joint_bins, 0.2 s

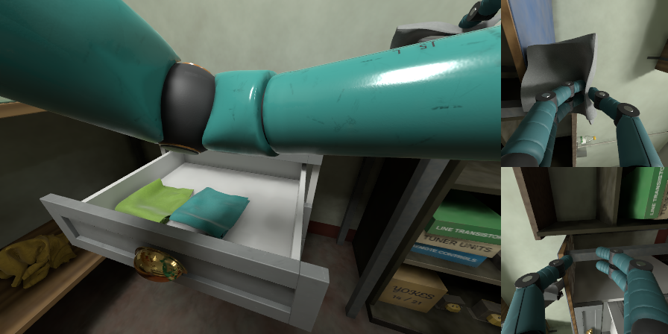R joints 2 9 18 130 46 -20 151, 465 -336 744, 100 4 -7, -7 0 -100, 34, tips 0 -26 145, 12 25 146, -12 25 146. L joints 88 6 -72 98 -47 -98 -103, 530 -156 916, 98 -7 18, -18 0 98, 2, tips 0 12 147, 12 -6 148, -12 -7 147. Torso joints 327. Base. Head 17 29. Camera 175 27 874, 84 26 -48, 29 -96 0

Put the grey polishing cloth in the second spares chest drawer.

128 128 128 128 128 128 128 69 128 128 128 128 128 128 128 128 128 127 129 128 136 127 122 122 0 128 128 128 128 128 128 128 128 128 128 128 128 128 128 128
